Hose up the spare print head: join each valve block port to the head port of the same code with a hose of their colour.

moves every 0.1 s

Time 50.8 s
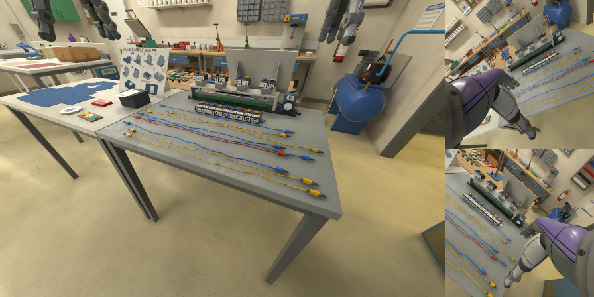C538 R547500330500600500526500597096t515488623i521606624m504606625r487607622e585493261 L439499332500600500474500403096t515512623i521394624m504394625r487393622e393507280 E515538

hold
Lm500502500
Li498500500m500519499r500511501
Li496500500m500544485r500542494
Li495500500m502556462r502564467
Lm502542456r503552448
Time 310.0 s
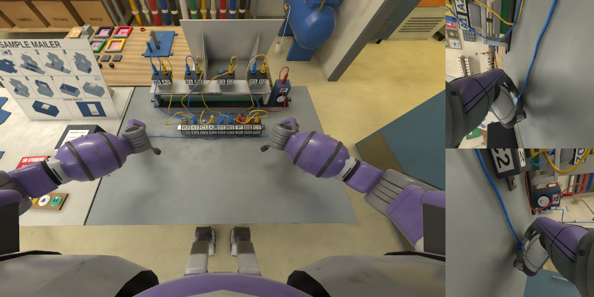C563 R577639336571570496503503600002t518535606i518559607m507544569r490540561e592581262 L400639336430571500498497400002t517466606i518441607m507457568r490460560e391569259 E500563

R500491494 L501491494i502511495m500500497r500499497
R500478489500500501500t501512494i502488494m500500497r500501498 L502478488500499499500e488485495
R502463487500500502500t501510495i502490495m500500497r500501498 L505463486502498497500t501492496i501508497m500500497r500499498
R504454486499499504500t500506497i501494497e524479495 L508454487503498496500t501493496i501506497m500499498
R506447490498499506500t501507496i502493496m500501498r500501499e526473497 L510447490503497494500t501492496i501508496m500499498r500499499
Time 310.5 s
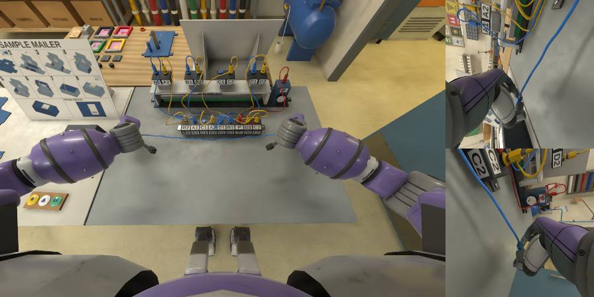C563 R578625331568573496502504600002t518535606i518559607m507544564r490542557e600575259 L403625330433574500499500400002t517466606i518441607m507456564r490458557e385561255 E500563

R508443495497499508500t501509496i502491496r500501499e525470498 L511442495503495493500t501490495i502509495r500499499
R510440500497498510500t501510495i502490495 L513439500504494491500i502510495m500499499
R509441503497498511500t501511494i501489494 L514441503505494490500t501488494i502511494
R506439506497497513500t501512494 L514439506506493488500
R502440510496496515500 L515441509507492486500t501487493i502512494
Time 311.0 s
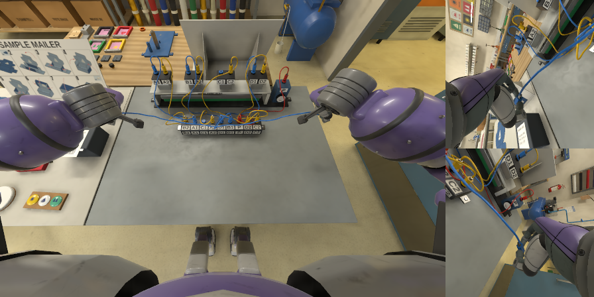C563 R581597330555583495497508600002t518534606i518558608m507545563r490543556e612558258 L409597329445583501509507401002t517466606i518442607m507455563r490457556e380551256 E500563

R497446515495496518500 L515447515509491483500e502490514
R491453521495496521500 L515453523510490481500t501489494i502510495e505494518
R486467528495495523500 L514467533510489480500t501493497i501507497
R484480534495495523500t501510495i502490495 L515480543511489479500t501494497i501505497
R483493538495495522500t500506497i501494497 L516492550511489480500t501493497i501506497
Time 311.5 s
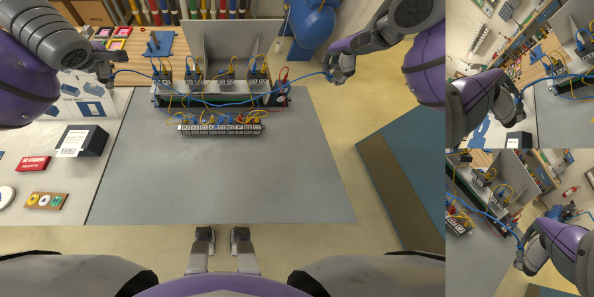C563 R576573341522597491485513598002t518534606i518558608m507545563r490543556e609553269 L419573342475596509531517406002t517466607i518442608m507455563r490457556e385551267 E500563

R480502539496495521500 L517500553511490481500t501492496i501507496
R469508534496495520500 L524505550511490482500t501491495i502508496
R457511527496496519500t500507496i501493496 L532506544511490483500t501489495i502509495e531517527
R447514517497496518500t501508496i502492496 L538506535510491484500t501488494i502510494e531515524
R444514509498497516500t501510495i502491495 L539505525509492486500t502487493i502512493
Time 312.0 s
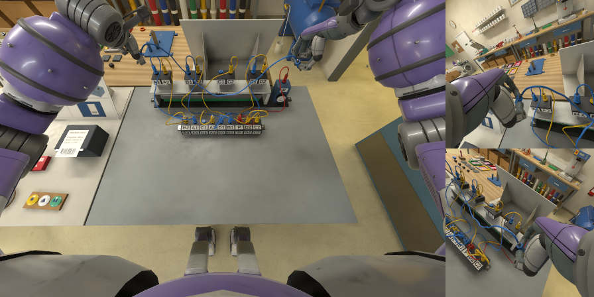C563 R554576359482597482469512594002t518534606i518558608m507545563r490543556e595559283 L436573370509596527556518419002t517466607i519442608m507455563r490457556e401560281 E500563

R443513503498497514500t501508496i502492496 L539504518508493488500
R442512499497497513500t501507496i501493496 L540505514507494488500
R443513497497497512500t500505497i500495497 L539504511506494489500
R441514495498498511500e476516504 L540503510506494490500t501489494i499510494
R443516495498498511500 L539504509506495490500t501493497i499506497
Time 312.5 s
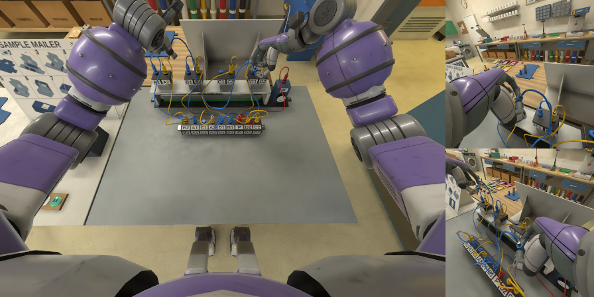C563 R522583359461589476462509592002t518534606i518558608m507545563r490543556e581567287 L458575378525588541569513429002t518465606i520442608m507455563r490457556e417567289 E500563

R443519495498497512500 L538506510506495490500t501494497i499505497e527508507
R444524496498497512500 L536508512506495490500e527507507
R448527497498498511500 L534510513505494490500e528508506
R450534497497498511500t501507497i501493497 L533514515505494490500e530509504
R455537499498498510500t501508496i502492496 L530514517506495491500e528507502
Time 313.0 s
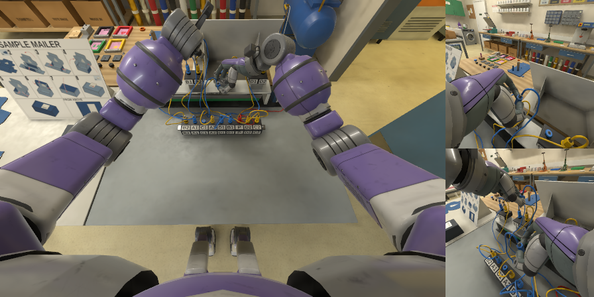C563 R492596357445578469456504590002t517534606i518558608m507545563r490543556e564577287 L478579385536577552578506438002t518466607i518442608m507455563r490457556e433572292 E500563

R462540500498498509500t501510495i502491495 L525517517505496491500i501506497e524505501
R468542500499499508500t501511494i502490494 L520519517504496492500t501492496i502507496
R477537501499499506500t501512494i501489494 L513516515503497494500t501491496i502508496
R485529501499499504500 L508512511503498496500t501490495i502510495
R493516501500500502500t501513494i502488494 L504507506t501491496i501508496
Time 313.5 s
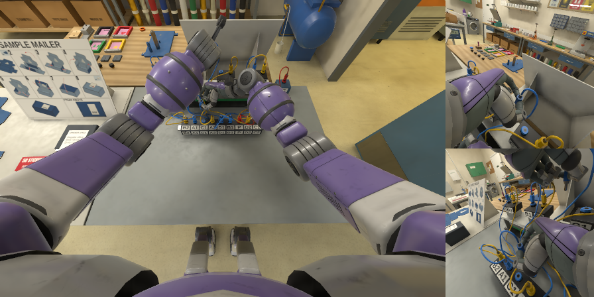C563 R476615357436569465452501588002t517534606i518558608m507545563r490543556e549581286 L488587394542568560582500443002t518466606i519442608m507455563r490457556e444573293 E500563

R498505501i503488493 Lt500494497i500505497
Rt501511494i502490494 Li500506497
Rt501507497i501493496
Rt501505498i498494497
Ri500494497
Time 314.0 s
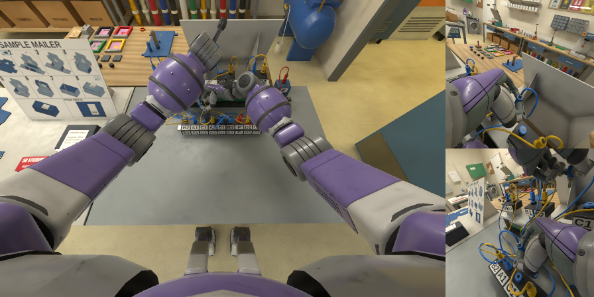C563 R475617357436569465453500588002t517534607i519558608m507545563r490543556e549581285 L488588395542568560582500443002t518466607i518442608m507455563r490457556e444573293 E500563

hold
hold
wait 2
L500499501
hold
hold
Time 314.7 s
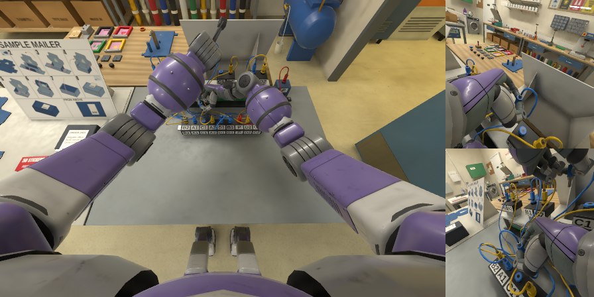C563 R475617357436569465453501588002t517534607i518558608m507545563r490543556e549581285 L488588395542568560582500443002t518466607i518442608m507455563r490457556e444573293 E500563

hold
R502504489500500501500 L512504497501500500500
R504508480 L523509495503500499500
R505511479499500501500t501507497 L524511495503500499500
R503510484t501506497 L518511496503500500500
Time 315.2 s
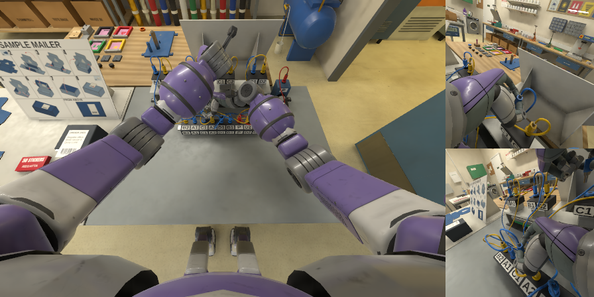C563 R477619351435568465453500588002t517534607i518558608m507545563r490543556e552586280 L495590393543566562582501443002t518466607i518442608m507455563r490457556e449575292 E500563

R501511491 L511512497
R500509496500499501500 L504510499
R500508499 L501508500
R500507500500500500500 L500507500
R500505500 L500504500
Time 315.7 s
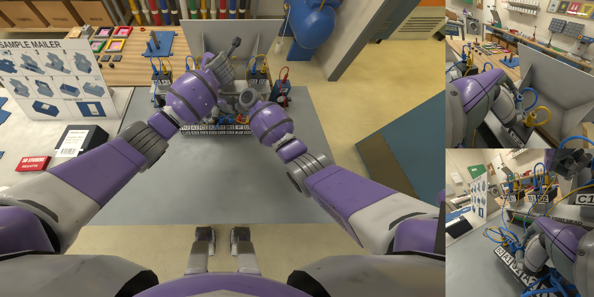C563 R477624348435567465453500588002t518534607i518558608m507545563r490543556e552588278 L498596393542565563582502443002t518466607i518442608m507455563r490457556e451577290 E500563

L500502500
hold
hold
Rt500507497i501493497
Rt501508496i502492496
Rt501510495i502491495
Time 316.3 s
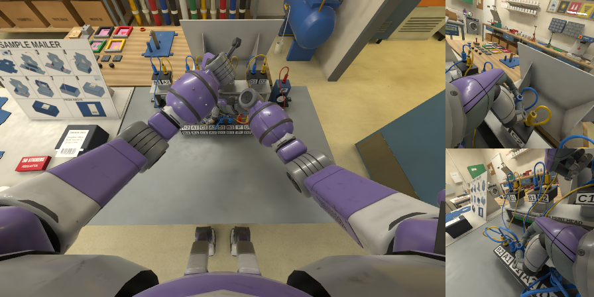C563 R477625348435567465453500588002t518534607i519558608m507545563r490543556e552588278 L498596393543565563582502443002t518466607i518442608m507455563r490457556e451577290 E500563

Rt501511494i502490494
Rt500510495i501491495 Lt500493497i501507497
R500501499t501514493i502487493 L500501500t501488494i502511494m500500501r500500501
R500502499t502517490i503484490 L501502500t501487493i502512493
R501504499t502520488i504482488 L501504500
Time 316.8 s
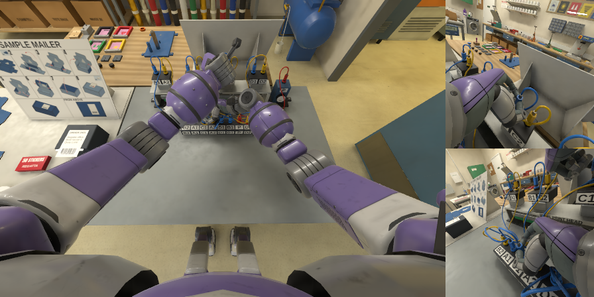C563 R477625348435567465453500588002t518535607i519558608m507545563r490543556e552588278 L498596393542565563582502443002t518466607i518442608m507455563r490457556e451577290 E500563

R501506498t503522486i504480486 L501506500t501484491i503515492e499500501
R500507498t503524483i504478483 L501507500t502481489i504517490m500500499r500500499e499500500
R500509499t503526481i505476481 L501508500t502479487i504519488e500501499
R500510499 L501509500t503477485i505521485
R500510498t503526481 L501507500t503475483i505523483
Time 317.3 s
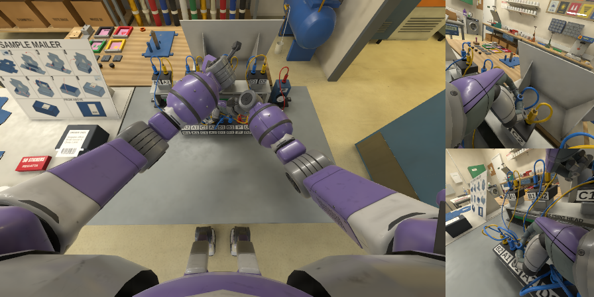C563 R477626349435567465453500588002t518535606i519558608m507545563r490543556e552588278 L499598393542565563582502443002t518465606i519442608m507455563r490457556e451577291 E500563

R501508498 L501507500t503474482i505524482
hold
Li505524482
hold
R500507498i505476482 L501506500t502479487i504519487
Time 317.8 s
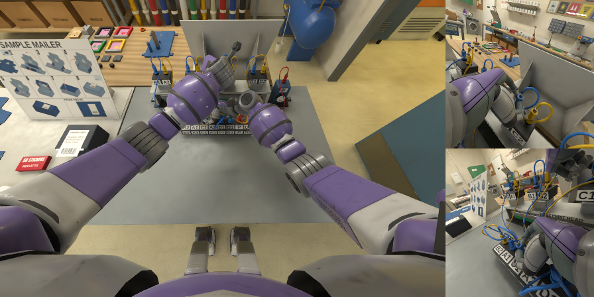C563 R477626349435567466453499588002t519535607i519559608m507545563r490543556e551588278 L499598393542565563582502443002t519465607i519442608m507455562r490457556e451577291 E500563

R500504499500500500500t501519487i503482488m500500502r500499502 L500504500t500493496i501508496
R500501499t500506497i501495496m500499507r500498507 L500501500t500501500i501500500
R500500499t499495501i499506500m500499507r500497507 L501501500500500500500t500502500i500499500
Rt499493501i499508500m500500506r500498508 L501500500t500502500i500498500
R500498500500500501500t499491502i498508501m500500506r500499506 Lt500503500i500497500
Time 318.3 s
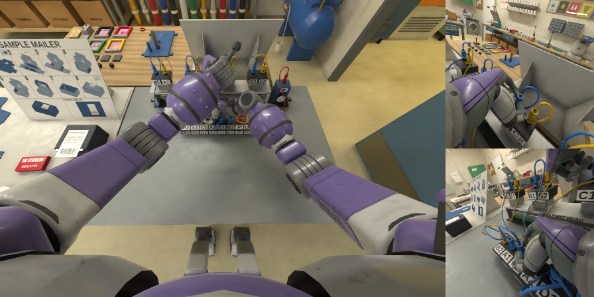C563 R477626348435567465453499588009t518530607i518564608m507544570r490540564e552588277 L498598392542565563582502443005t519467607i519440608m507455562r490457556e451577290 E500563

R500496500t499495499i499504500 Lt499505500i499494500m500501502r500501502
Rt499499499i499500500 Lt499504500m500501506r500501505
Rt500501499i500499500 Lr500503506
Rr500500499 Lm500500506r500502506
Lm500500506r500501505
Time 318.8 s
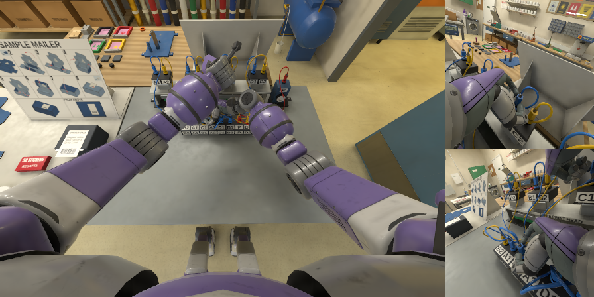C563 R477625348434567465453499588012t517528607i517566608m507544574r490540566e552588277 L499598392542565563582502443011t518472606i518434608m507456569r490460562e451577290 E500563

R500499500t500502500i500497500 L500499500t499497500i500503500m500501506r500500504
R500490500500500499500t500505500i501495500 L500488500497500500500t499495500i500505500r500500503
R500482500i501495500 L500479501495500501500t500495500
R500486500500500499500i501495500 L500484501496500501500i500505500
R500498499t500502500i500496500 L500497500i500504500
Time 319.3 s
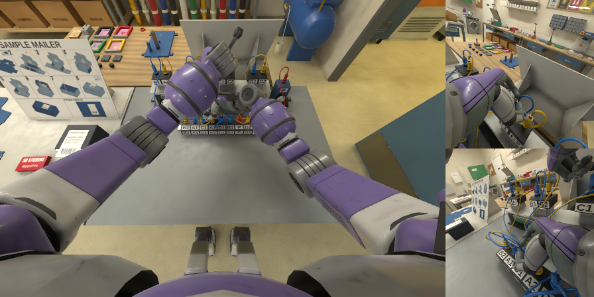C563 R477620348435568466453499588004t517533607i518560608m507544574r490540566e554588277 L499592393542568560582500443003t518466607i518440608m507457574r490460566e452574292 E500563

R500503500 L500503500t500499500
R500504500t500502500 L500504500t500498500i500501500
R500504500t500499499 L500505500t500500499i501503499
R500506500t500504497i501494497m500500499r500500499 L500506500t501494496i502508496m500500498r500500498
R500508500t500501500i500499500m499500500r500500501 L499507500t500500499i500501499m500499500r500499500
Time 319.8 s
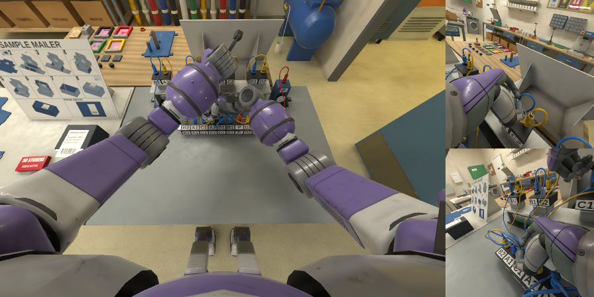C563 R477621348435568466453499588001t517534606i519557607m507544574r490540566e553588277 L499594393542568560582500443000t518464605i519445607m507457574r490460566e452575292 E500563

R500510499t501503499i501497499m500500499r500501500 L499509500t499499501i499497501r500500501
R501513498t501509496i501493497m500500497r500501498 L500512500t499500502r500500501
R501515497t502514492i502490495r500500497 L501515500t499500503i499496503
R500516497t501513493i501492498m500500497r500500497 L500516502t499502502i499498502
R499516499i501492498m500500497r500500497 L498517503t499498499i500502500m500500498r500500498
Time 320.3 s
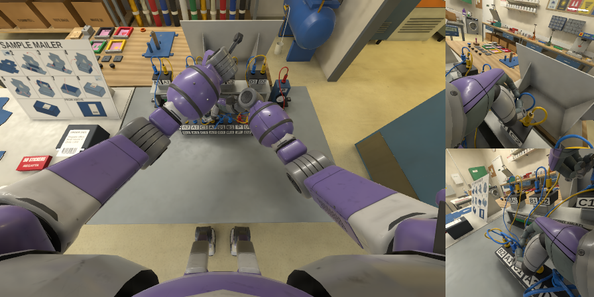C563 R476623349434567467453498588000t521536605i521553603m506544570r490541563e552588278 L499595394542567561582501443000t519463605i519443606m507456574r490460566e452575293 E500563

R500515501t498510496i499493499m500500497r500500497 L496516502t500495497i501506498m500500497r500500497
R503515501t498509496i500494499m500500497r500500497 L496516500t499491496i501508497r500500497
R505513500t498508497i500494499m500500497r500500497 L498511499t499491496i501509497m500500497r500500497
R506511499t498506498i500496500m500500497 Lm500500497r500500497
R505511499t498504499i500498501m500500497r500501497 L499512499i501508497m500500497r500500497
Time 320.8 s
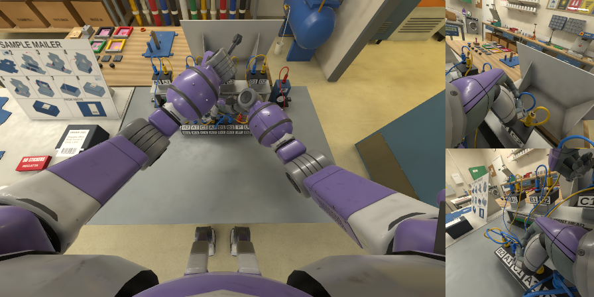C563 R476624349434568466453498588000t520537605i520553604m507544566r490541559e552588278 L499595393542567561582501442000t519462604i519444605m507456569r490460561e452576292 E500563

R504512498t498502500i500499502m500500497 L499512500t499492497m500500497r500500497
Rt498501500i500500502m500501498 Lt499493497i501507498m500500497r500499497
Rt497500501i499501503m500501500r500501500 Lt499494498i501506499m500500497
R503511499m500500502r500500502 Lm500500497r500499498
Rt497499501m500500504r500500503 Lm500500497r500499498
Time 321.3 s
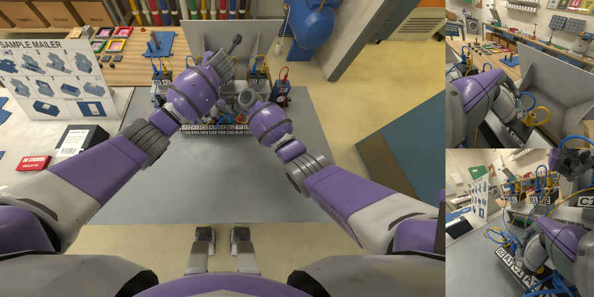C563 R476624349435568466453498588000t520537605i519553604m507544565r490542558e552588278 L499595393542567561582501443000t520462604i519444605m507456565r490459557e452576292 E500563

R503511499i499502503m500500502r500499503 L500511500t499495498i501505499e498500500
R502506499499500500500t498497501i499505503m500500502r500499503 L500506500t499499500i500501500m500500501r500500501
R502500499500500501500t497493502i498510504m500500502r500499505 L499500499500500500500t498506501i499494501m500500506r500501505
R510491502500500500500t498491502i498513503m500498505r500499506 L494491492t497510502i498489502m499501509r500502508
R520481504500500499500t499492502i498512503m500498505 L486482484500501501500t498511502i498489502m499500509r500501508
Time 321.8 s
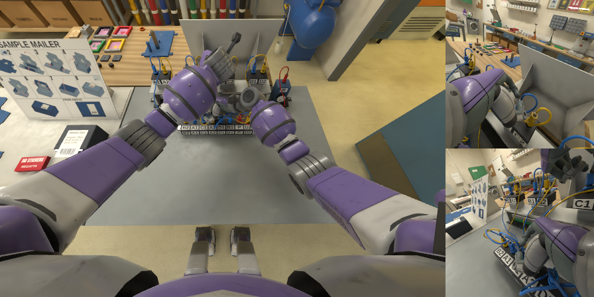C563 R478622348435568466453498588007t518531607i518561607m507544569r490540564e553588276 L497594391542568561582501443004t518467605i519439607m507456569r490459561e450576291 E500563

R531473501501501498500t500496500m500500506 L478478477499502503500
R541474496501501496500i500502500 L471481473497502504500t500503500m500500502
R548476492501501494500 L468486472496503505500e463503490
R552478489501501493500 L464490471496504507500e460500489
R553482485501502492500 L462494471495504508500e461500487
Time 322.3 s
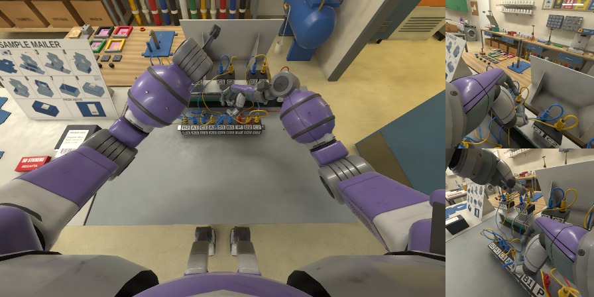C563 R503607345441575470455500589013t518527607i517567608m507544574r490540566e572586273 L480584375538574555578506438014t517473606i517433608m506457574r490460566e432578286 E500563

R554484482501502491500e545489482 L462496471495504508500e462498485
R554486482502502490500 L461500472494505509500
R553487484502502490500 L460501474494505510500
R555488487502502488500 L457503473493506512500
R555488490502502486500 L456504473492507513500e459486479
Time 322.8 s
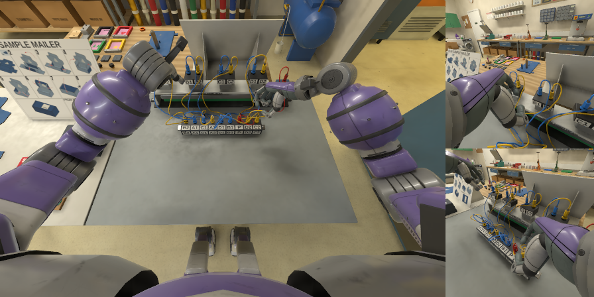C563 R533600337456587477460505592013t518527607i517567608m507544574r490540566e594579263 L458584360527586544570513430014t517473606i517433608m506457574r490460566e411576277 E500563

R555489494503503484500 L455505474491507515500e459481479
R556489498503504482500 L452507474490508516500e459478476
R554489501504504481500 L452508475490509517500e461475474
R553489504504504480500 L451509476489510518500
R550491506504504480500 L454509478489509518500
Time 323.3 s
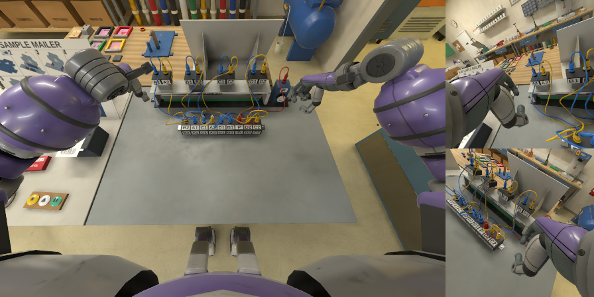C563 R564594337487598486470510595013t518527607i517567608m507544574r490540566e608566257 L431588346504597524552519417014t517473606i517433608m506457574r490460566e390564264 E500563

R544493507504504482500 L459509481490508517500
R535495507503504484500 L467508485492507514500
R525497506502503488500 L475506489494506511500
R513499504501501493500 L486504494496503506500
R505499501
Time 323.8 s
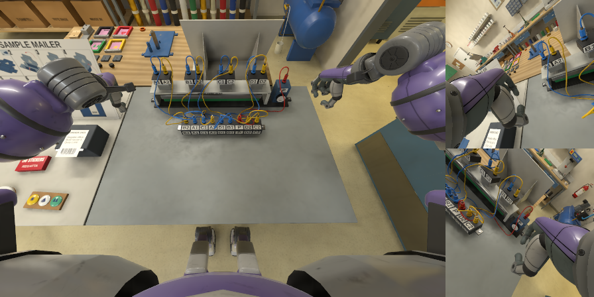C563 R579592340508599490477512597013t518527607i517567608m507544574r490540566e612560257 L417591340486598514540518410014t517473606i517433608m506457574r490460566e381554255 E500563

L500501501500500500500
R500501500
L500500500
hold
hold
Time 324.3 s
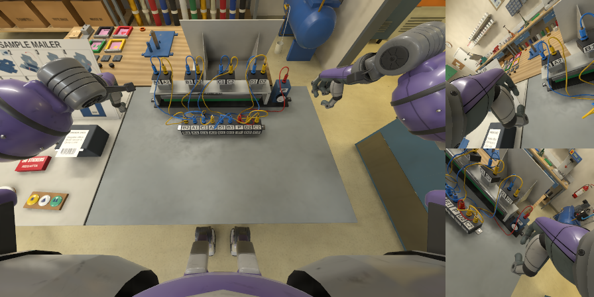C563 R579592340508599490477512597013t518527607i517567608m507544574r490540566e612560257 L417591340486598514540519410014t517473606i517433608m506457574r490460566e381554255 E500563

hold
hold
hold
hold
hold
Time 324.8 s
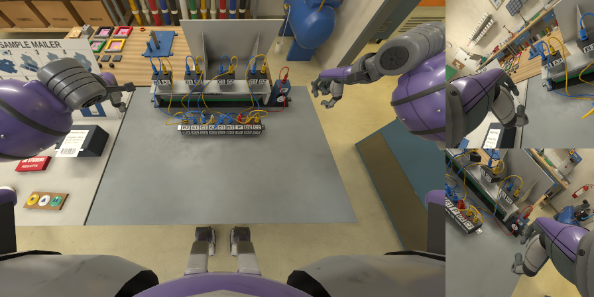C563 R579592340508599490477512597013t518527607i517567608m507544574r490540566e612560257 L417591340486598514540519410014t517473606i517433608m506457574r490460566e381554255 E500563

done
